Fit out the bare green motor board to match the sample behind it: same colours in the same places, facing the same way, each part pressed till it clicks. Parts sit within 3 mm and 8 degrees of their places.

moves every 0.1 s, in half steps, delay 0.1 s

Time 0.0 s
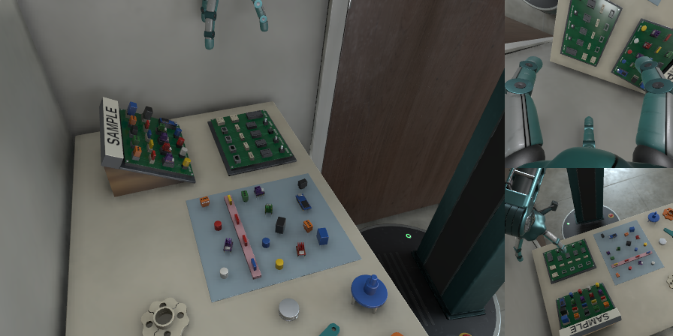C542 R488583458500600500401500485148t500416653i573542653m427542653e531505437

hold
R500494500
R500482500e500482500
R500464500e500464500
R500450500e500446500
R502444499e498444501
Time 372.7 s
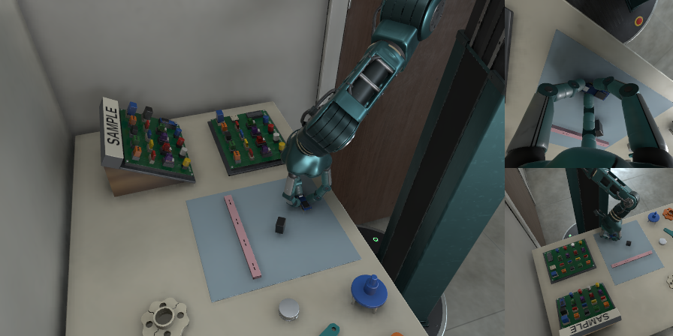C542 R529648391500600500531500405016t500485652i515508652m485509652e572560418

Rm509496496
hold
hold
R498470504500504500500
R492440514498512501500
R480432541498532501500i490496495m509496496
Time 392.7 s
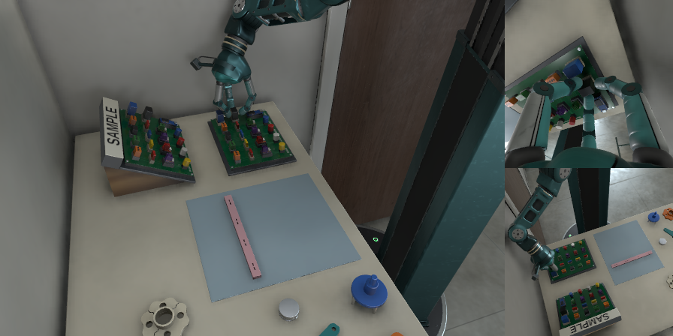C542 R490640463502600495567502574025t500479652i518510652m481511652e545552440

R501478497t500505500i496498500m504498500
R501478497i495497500
R502482499t500505500
R502490499503500501500t500505500i495497500m504498500
Rt500505500i495497500m504498500
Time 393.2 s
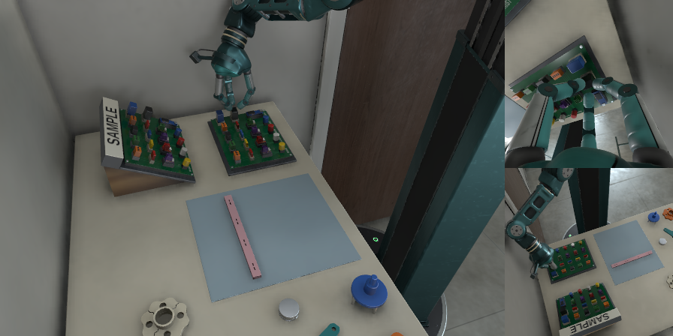C542 R490635463502600496567502574014t500485652i513507653m485508652e547554438

R500502496503500501500t500505500i495497500m504498500
R499500498504500502500t500505500i495497499m504498500
R501500497t500505500i495497499m504498500
R501500497503500501500t500505500i495497500m504498500
R502500496503500501500t500504500m504498500
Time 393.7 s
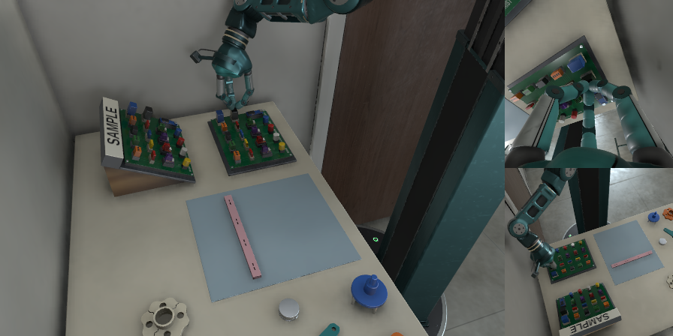C542 R490636463500600498567501574001t500492653i507504653m491505653e549555436

R501504497503500501500m504497500
R502508499i497498498
R500512500t500507497i492496496m505497497
R500514500i493496496
R502518499t500516492i482490488m516491489
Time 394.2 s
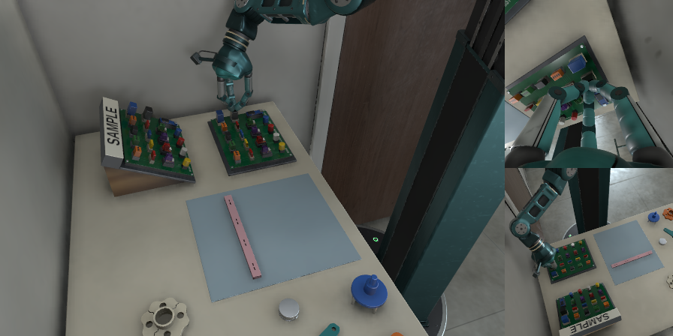C542 R490636462500600500567500574000t500493654i506504654m492504653e549555436

R502520499t500526483i470483474m528484476
R502520499t500530478i465480467m533481469
hold
Rt500529479m532482471
hold
hold
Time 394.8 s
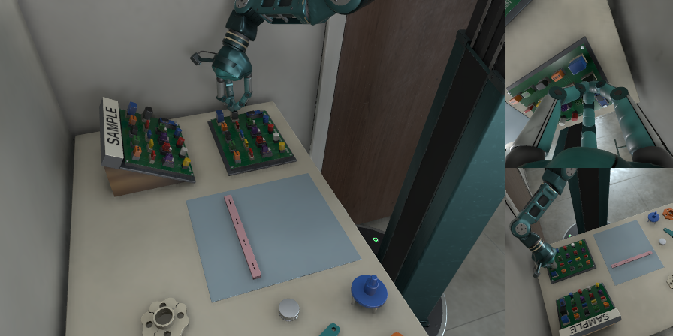C542 R490637462499600500567501575000t500494653i505503652m494503651e548555436

R504486500t500524483i470483473m527484476
R504452500501502497500t500501495i493496491m506497492
R499414498500508500500t500476500i521512500m479512501
R500396491500516500500t500464501i530517501m473515502
R503400480500534500500t500469502i529517503m471517504
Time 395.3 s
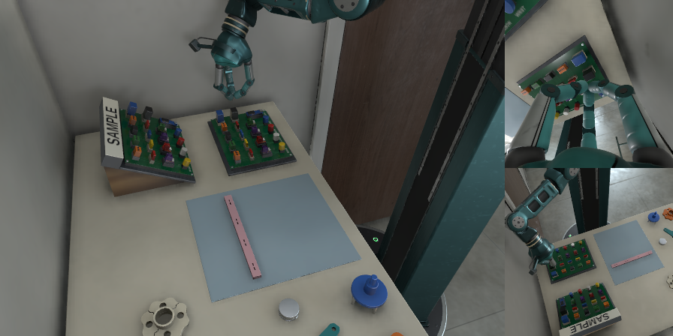C542 R490622462500600500571500571030t500474653i519511652m481511652e553557432

R504416470500552500500t500483500m482510501
R503450464500566500500
R502480462499572498500
R502498462499570498500
R501502465500564500500
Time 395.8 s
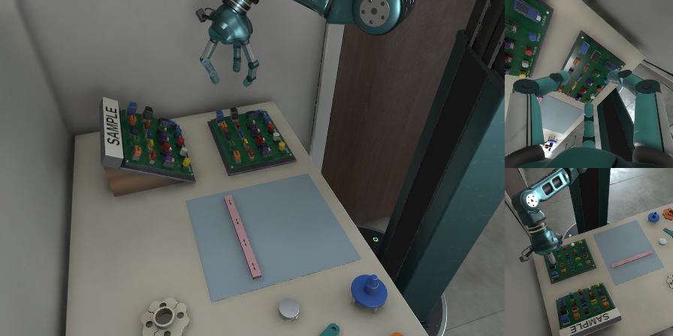C542 R491611453501600500597500524068t500457653i536521653m463521653e563560422

R502508471501552502500
R503514480501536502500
R501514490500518500500
R499510498500506500500
R499506498
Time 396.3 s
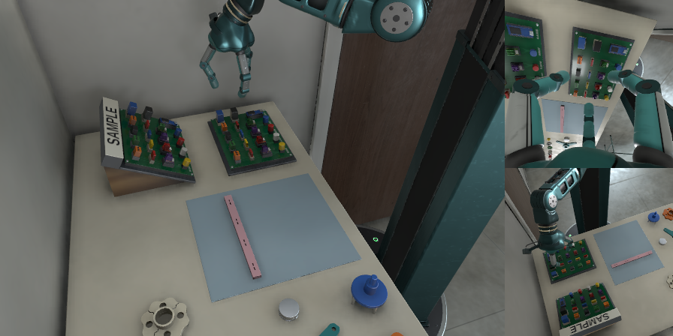C542 R491613449500600500600500496068t500457653i536521653m463521653e568560418

hold
hold
hold
hold
hold
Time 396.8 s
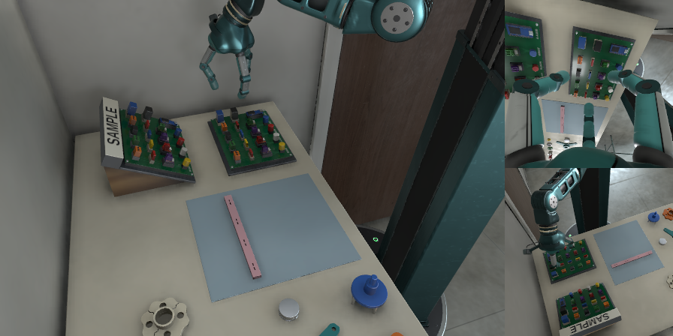C542 R492614449500600500600500496068t500457653i536521653m463521653e568560418

hold
hold
hold
hold
hold
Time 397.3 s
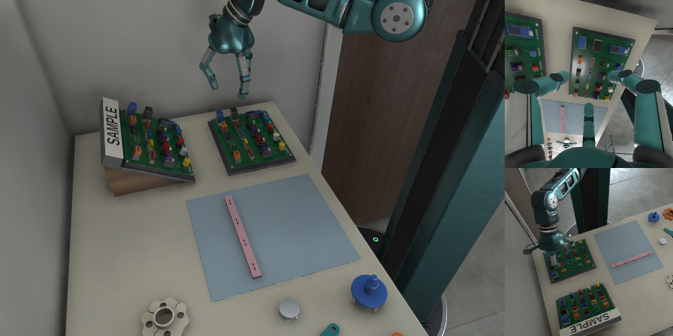C542 R491614449500600500600500496068t500457653i536521653m463521653e568560418

hold
hold
hold
hold
hold
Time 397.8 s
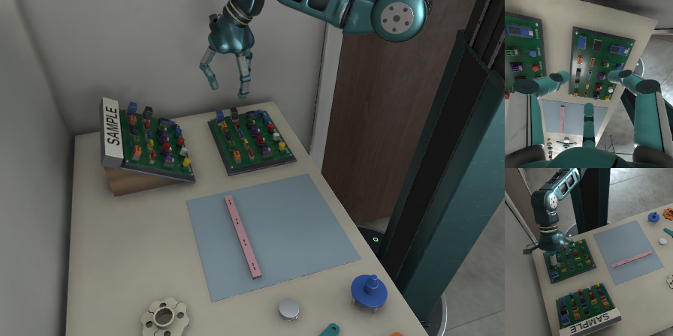C542 R492614449500600500600500496068t500457653i536521653m463521653e568560418

done
